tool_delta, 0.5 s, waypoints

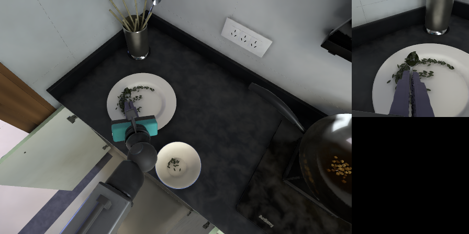R -129 608 305, -29 54 79, 96 16 24, 5. Camera 676, 6 91 40, 100 -7 0

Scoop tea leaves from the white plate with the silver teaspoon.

R503539500496489464495
